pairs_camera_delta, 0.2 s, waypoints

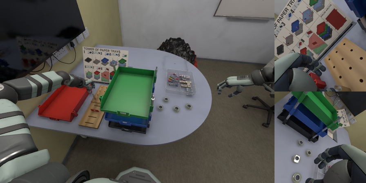R 437 10 525, 1 66 75, -83 -41 38, 31, tips 13 17 104, 20 61 105, 5 61 105, -9 34 55. L -331 -14 770, 1 66 75, -9 75 -66, 36, tips 13 -15 104, 20 -64 106, 5 -64 105, -8 -34 55. Base. Camera 706, 0 -66 -75

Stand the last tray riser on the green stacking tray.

R: position x=+0 y=+0 z=+0 grip=+1 thumb thumb_x=+0 thumb_y=+0 thumb_z=+0 index index_x=+0 index_y=+0 index_z=+0 middle middle_x=+0 middle_y=+0 middle_z=+0 ring ring_x=+0 ring_y=+0 ring_z=+0 | L: position x=-9 y=+15 z=+13 rotation rx=+0.3 ry=-0.2 rz=-0.3 grip=-1 thumb thumb_x=+0 thumb_y=+0 thumb_z=+0 index index_x=+0 index_y=+1 index_z=+0 middle middle_x=+0 middle_y=+0 middle_z=+0 ring ring_x=+0 ring_y=+0 ring_z=+0 | base forward=+0 left=+0 turn_left=+0.0
